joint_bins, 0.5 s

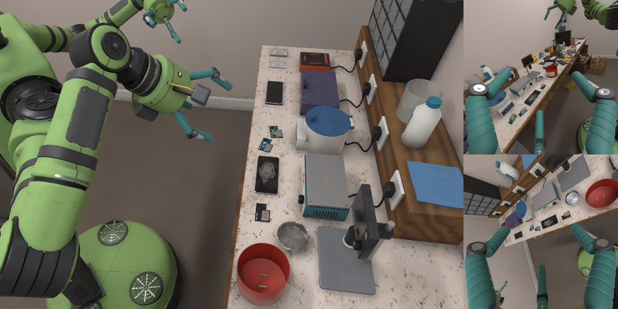R joints 81 112 -31 141 -78 87 76, 321 -382 460, 67 -14 -73, -53 -78 -34, 102. L joints 49 29 -24 84 124 -83 137, 493 55 397, -17 -98 -7, -95 15 27, 102. Torso joints 750. Camera 58 -793 879, 41 53 -74, 79 -61 0

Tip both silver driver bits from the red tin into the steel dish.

131 132 121 132 126 123 128 255 126 128 128 127 128 128 125 255 94
